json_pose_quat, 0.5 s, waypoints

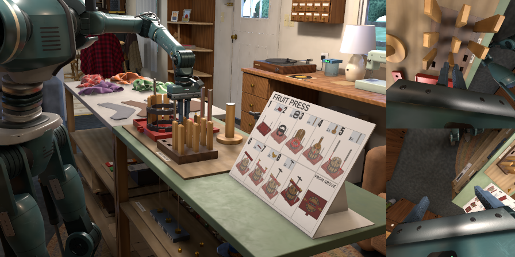R 382 -250 520, 0 0 -100, 0 100 0, 110. L 414 297 135, 0 -1 -100, -77 -64 0, 11. Base. Camera 797 -1127 519, -23 93 -28, 97 24 1
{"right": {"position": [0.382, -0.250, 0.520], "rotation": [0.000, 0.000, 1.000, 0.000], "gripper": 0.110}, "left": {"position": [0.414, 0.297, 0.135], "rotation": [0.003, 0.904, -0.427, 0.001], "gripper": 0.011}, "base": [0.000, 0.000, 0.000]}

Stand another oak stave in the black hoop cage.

{"left": {"position": [0.412, 0.309, 0.203], "rotation": [-0.001, 0.916, -0.401, -0.001], "gripper": 0.000}}
